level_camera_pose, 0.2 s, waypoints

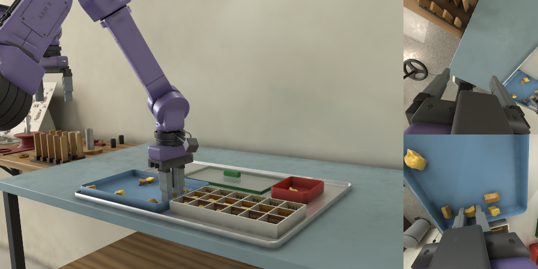R -77 305 945, 0 100 0, 70 0 71, 25. L -454 97 1299, 0 100 0, 95 0 -33, 94. Base. Camera 327, -1 17 99, 100 3 0
R481576486500600500570500571025 L386524575500600500595500467094 B500500500

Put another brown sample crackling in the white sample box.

R481576486500600500570500571023 L387524575
